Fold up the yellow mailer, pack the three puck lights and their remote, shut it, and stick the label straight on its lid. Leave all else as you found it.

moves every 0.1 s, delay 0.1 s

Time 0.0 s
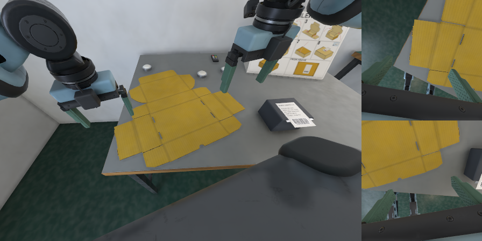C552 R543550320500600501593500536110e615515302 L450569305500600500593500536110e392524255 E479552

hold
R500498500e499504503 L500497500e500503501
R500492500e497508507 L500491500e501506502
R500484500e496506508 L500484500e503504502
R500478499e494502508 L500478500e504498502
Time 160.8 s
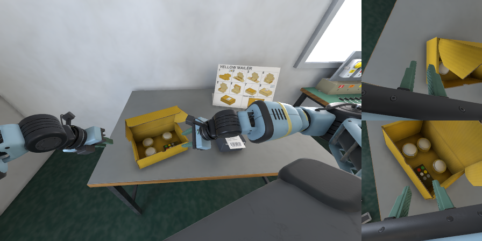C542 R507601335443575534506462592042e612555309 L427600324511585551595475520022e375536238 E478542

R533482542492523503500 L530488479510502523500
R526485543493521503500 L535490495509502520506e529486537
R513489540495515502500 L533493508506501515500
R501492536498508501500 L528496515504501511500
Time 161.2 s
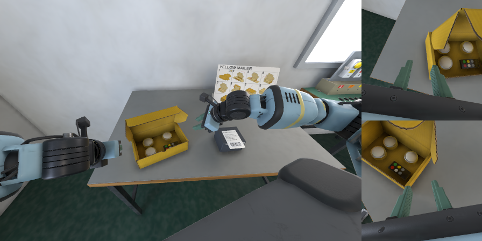C542 R520594353452577543537473589038e619550305 L440595318487577563599503516036e381529245 E478542

R495496523 L517500512502501506500
R496498509500500500497 L507500506
R499499501
hold
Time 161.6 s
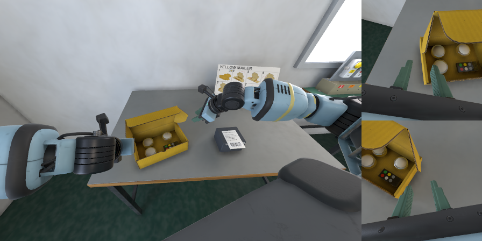C542 R519592361453577544540475588035e615550308 L446595322482574565598510515036e390528255 E478542

hold
hold
R491502504500500501495 L498500510501500500494
R482503508501500502487 L496501519502500500486
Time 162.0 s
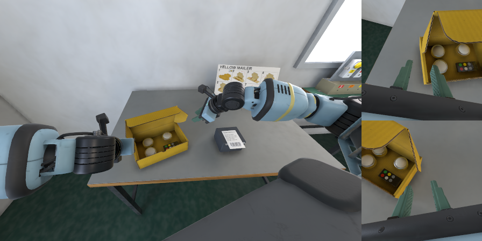C542 R518593361453577544540475588031e615550308 L446595322482574565598510515036e390528255 E478542

R477504511501500502500 L495502525502500501500
R477503512501499502490 L496502525502500501490e506500506
R481501509 L497500520
R487500506500500500488 L498498514501500500488
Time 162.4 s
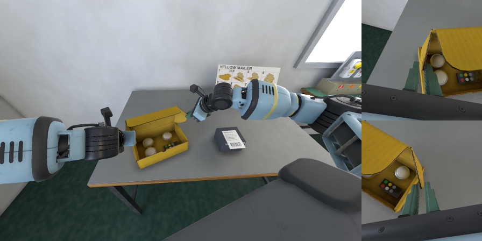C542 R509594366451575544540475588012e608551312 L444595332481571567598511516012e392529257 E478542

R493499503 L499499507
L500500503
hold
R498500498501501501500
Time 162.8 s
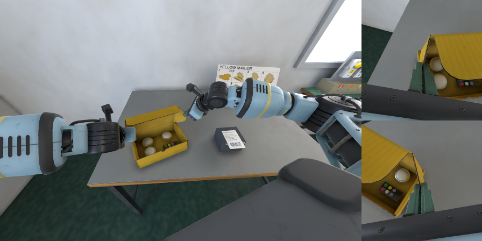C542 R507594367451575544541475588002e605552315 L443595335481571568598510516002e393529258 E478542

R497500497499507503500 L503500501500497498500
R495500495497514505500 L504499501500493497500
R493500493496521506500 L505498502500490495500
R491500492494526508500e486505507 L506498503499487494500
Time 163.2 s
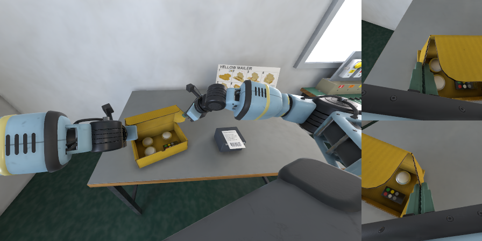C542 R505594366456574551559482578002e603554316 L444595335478572566596506526002e395530260 E478542

R489499493493530508500e477504511 L506498505499485493500
R488499494493532509500e472506512 L506498505499485493500
R488499494495531509500 L506498504501485494500
R490500495497528508500 L505499502502486495500
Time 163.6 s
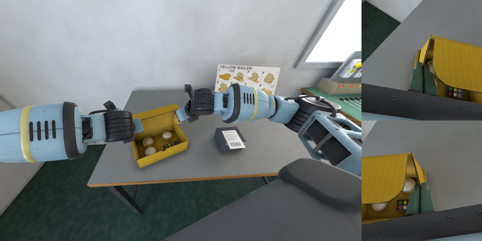C542 R501594363470575559587496549002e595555319 L447594337471575560589499545002e399531263 E478542

R494501495500521507500 L504501500504490497500e509502506
R498504494503513507500 L504503497506494500500e506502504
R502508493508507507500 L504507493510497503500e506504504
R505511491513502506500 L504511490513499505500
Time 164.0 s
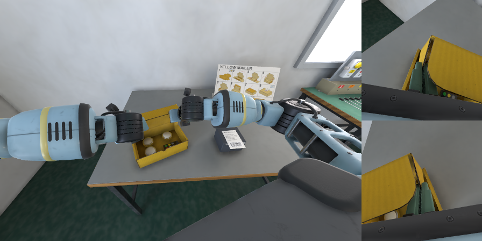C542 R499594361478571567597506525002e587559321 L449595337464571561583494556002e404533267 E478542

R507513490515499505500 L503512489514501507500
R508514491516497505500 L503513488514503508500
R508515492516495504500 L502514489514505509500
R508515493516494502500e516513489 L501514489513506510500e508511505
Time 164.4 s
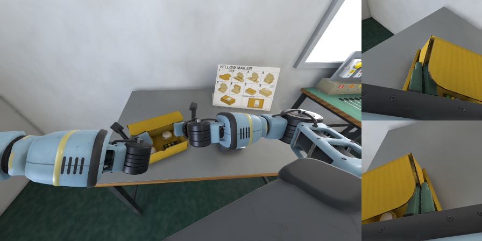C542 R501600356471552580595508530002e592566318 L450600332460553575586492551002e406537268 E478542

R507513495515495501500e513510491 L501513491511506510500
R506511496512495500500 L500511493508505509500
R504508497508497499500 L500508495506503506500
R502505498505498499500 L500505497504502503500
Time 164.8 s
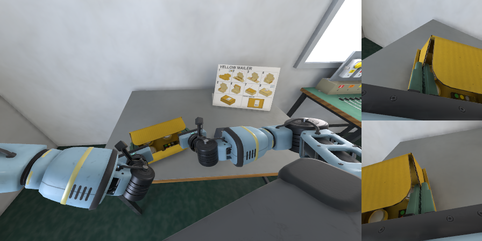C542 R503605354463535586592502539002e598571313 L450605329460535585590498543002e409541270 E478542

hold
hold
L500500499
hold
R500500500500500500510
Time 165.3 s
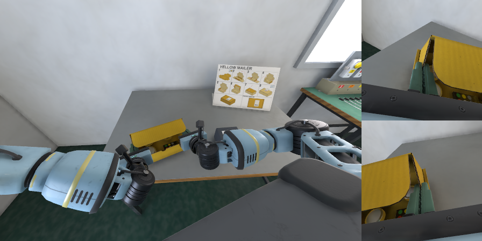C542 R504606354462532587591500540002e599572312 L450606329461533586591499542002e410543271 E478542

R501500501
R502501500500500499517
R504503494497499497500
R506506488493499496503
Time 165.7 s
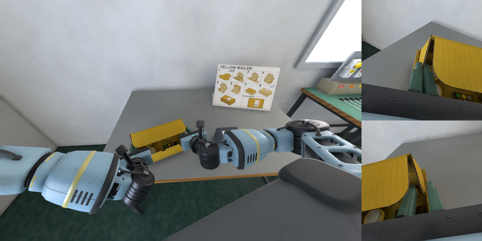C542 R504606354462533586591499541021e600572312 L450606329461533586591499542002e410543271 E478542

R512506484490500495500
R519505484489499494503
R526499494491491493500
R530492504494483493503
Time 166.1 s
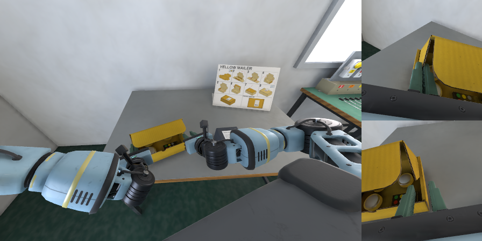C542 R510609347463548579590498544027e604569311 L450606329461533586591499542002e410543271 E478542

R528481508495478492500
R521473507495477492504
R510468506496479493500
R501469503496480494500
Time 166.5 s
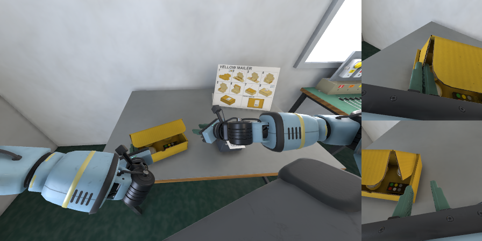C542 R521600350447559561572492569034e622554301 L450606329461533586591499542002e410543271 E478542

R492470501496480494503e499478502
R483472498496479493500
R475474495496477492503
R469480492495476492500
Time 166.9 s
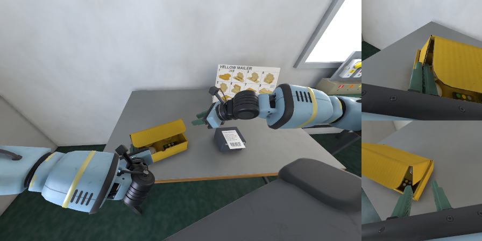C542 R515586350437568537543491590040e621543303 L450606329461533586591499542002e410543271 E478542

R465485491495476492504
R462491489496475492500
R462496488496475492503e456492528
R462501488495476492500e453492526
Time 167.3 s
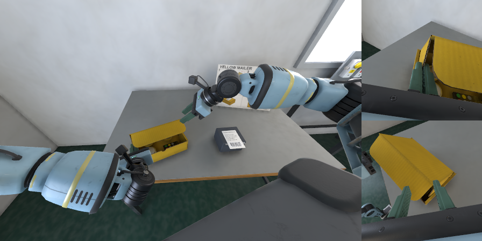C542 R501581347437577512512494599047e610540312 L450606329461533586591499542002e410543271 E478542

R463503488495477492503
R466505488496478492500
R469508489497479493500
R472509490497481494500
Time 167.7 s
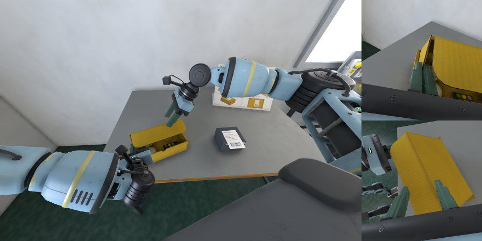C542 R486583342447584487477501597050e589538322 L450606329461533586591499542002e410543271 E478542

R475509490497485495504
R478508491499491497500
R482510492500496499496e481501502
R487512494500499500500
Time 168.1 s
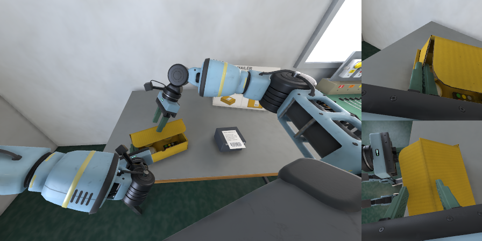C542 R476587338456586475459506591054e573540326 L450606329461533586591499542002e410543271 E478542

R491513496
R494512497
R496507498
hold
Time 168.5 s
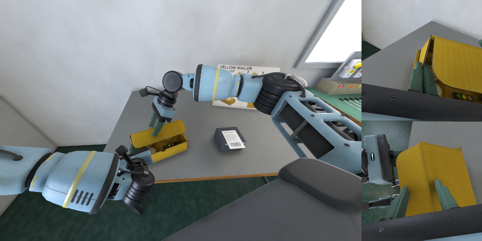C542 R472591337456586475459506591051e569542326 L450607329461534586591499542002e410543271 E478542

R500503499499500499497 L500498501501500501500
R501502499
hold
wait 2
L500500500500500500500
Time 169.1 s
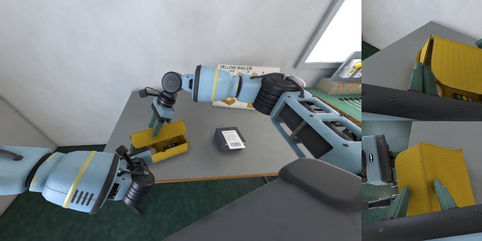C542 R471592337456586475460506591048e568542326 L450607329461533586591499542002e410543271 E478542

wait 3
L499499501501500501510
L499499500500501501519
L502501495497501500500
L504504488494500498522
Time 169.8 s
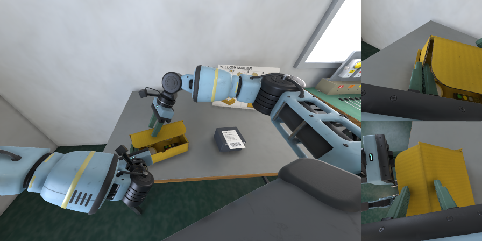C542 R471592337456586474459506591048e568542326 L450607328462534586591500540002e409543271 E478542

R501502499500500500500 L504507479490500496500
L500507475487500494500e487494493
L489502479484500492494e476485485
L478498487482500490488e465479476
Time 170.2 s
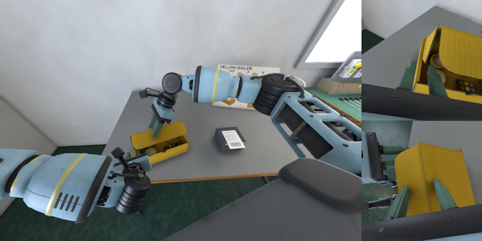C542 R472592336456586474459506591048e568542326 L451609320465550579592500540024e406542269 E478542

L472495498481500489500e463477471
L470497508480500488488e466480470
L462501518479501485500e468485468
L456508523478502482500
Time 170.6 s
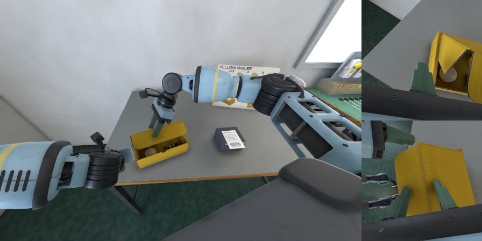C542 R472592337456586474459506591048e568543326 L438608320476575561591496541000e391533258 E478542

L461512529481503480500
L471514535485503480500
R500501500 L483515539490504479500
R500502500501500501500 L492516542494504478500
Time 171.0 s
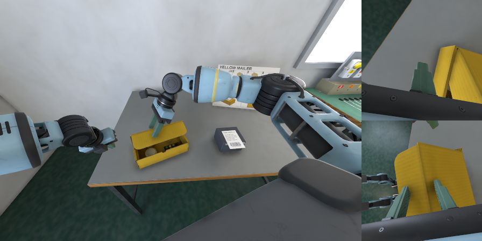C542 R472592336456586474459506591048e568543326 L423614336507592539589477540000e384537251 E478542

R500503500502500501500 L499516541497504479500
R500503500503500501500 L506516538499504482500
R500503500503500501500 L512515535501504483500
R501504500504500502500 L521513531501503485500
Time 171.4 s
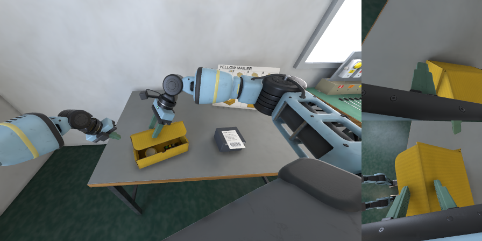C542 R472593336455586477459503591048e569543326 L424619351531588536582456537000e390550257 E478542

R501505499505500502500 L528511526501503487500
R501507499505500502500 L532506518501503490500
R501508500506500502500 L529504509501502494500
R501508500506500502500 L523501502e506500504
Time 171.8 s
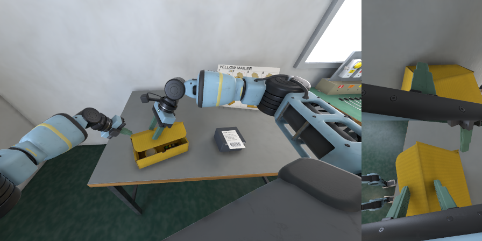C542 R472595336452586484459494591048e572543326 L436623361549580535574441532000e406562266 E478542

R500507500506500503500 L516501498500500499500e499497500
R500508501506500503500 L508500499
R500510501507500503500 L503501499
R500511501508500503500
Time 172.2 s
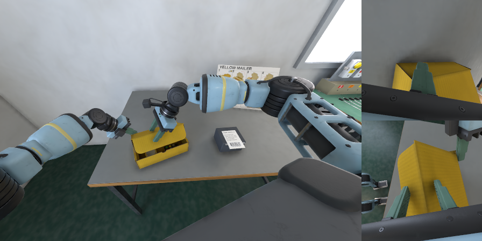C542 R472598336449585491459485590048e574544326 L440623361549579536573440533000e406561267 E478542

R500511501509500504496
R500510502510500504500
R500510502510500504496
R500510502509500504500e506501499
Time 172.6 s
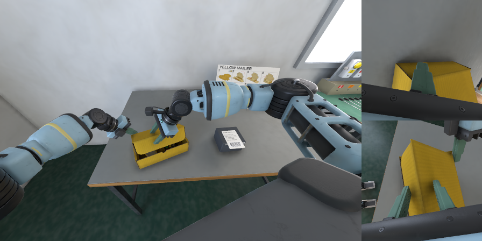C542 R472601336444583502460471587043e577545325 L440622361549579536573440532000e406561267 E478542

R500509502508500504496
R499508502509500504500
R500508501510500504500
R500505501507500503500
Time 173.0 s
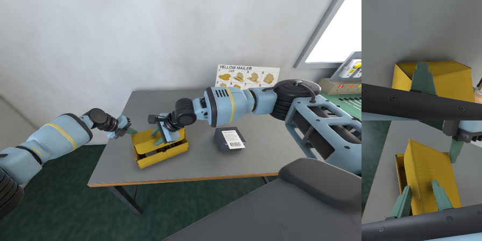C542 R472604336439578512462457582039e580546325 L441622361549579536573440532000e405561267 E478542

R499502501503501502500
hold
hold
R499503502
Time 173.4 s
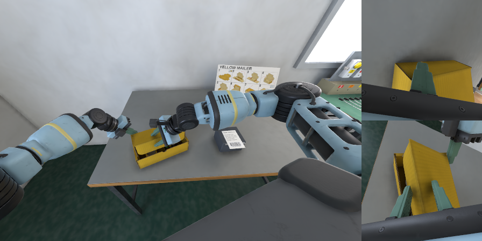C542 R472605336437576516464453580039e581547324 L441622361549579535573440532000e405561267 E478542

R499506502
R499509501
R499510501500500500505
R499511500499500499500
